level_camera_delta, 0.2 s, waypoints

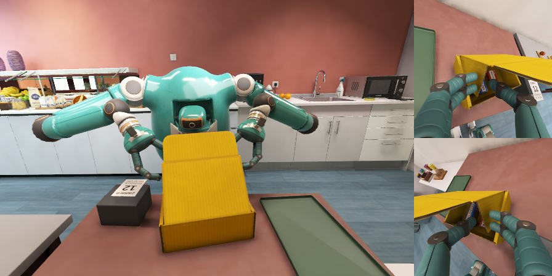R -133 243 464, 61 67 -43, -78 42 -46, 23, tips 0 -21 146, 12 19 147, -12 19 147. L 88 241 498, -45 65 -61, -88 -42 20, 19, tips 0 19 146, 12 -18 146, -12 -18 146. Base. Camera 1212, -1 31 95, 100 3 0

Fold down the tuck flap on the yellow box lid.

R495496510512502490503t500498500i500502500m500502500 L508493511507500503506t500503499i500497501m500497500 B500500500
